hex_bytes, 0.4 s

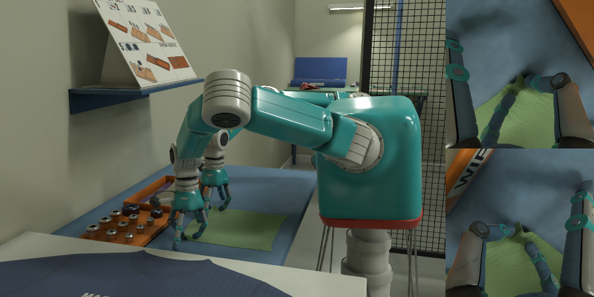R -28 477 1322, 0 100 0, 96 0 -29, 22, tips 0 -18 121, 86 0 117, 0 18 120, -89 0 114. L -93 478 1118, 0 100 1, -96 0 28, 21, tips 0 18 120, 89 0 115, 0 -17 120, -89 0 114. Base. Camera 488, 0 22 98, 100 1 0

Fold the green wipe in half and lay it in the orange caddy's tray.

807829821800800800E0880080C8047DB8008128007F380682880081B8037DC809800800800DFA8008008007D6800825800800800848800825800800800
